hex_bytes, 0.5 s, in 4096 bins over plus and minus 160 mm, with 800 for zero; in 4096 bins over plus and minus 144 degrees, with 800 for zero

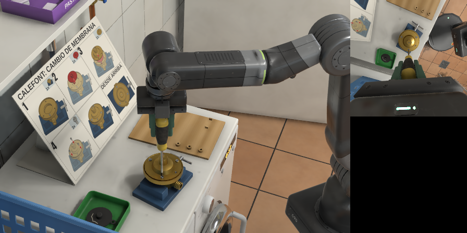R -20 908 984, 0 100 0, 100 0 6, 29. Camera 1152, 1 66 75, 100 -1 0

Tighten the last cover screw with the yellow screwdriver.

7FE8038547FD7FF735D2E
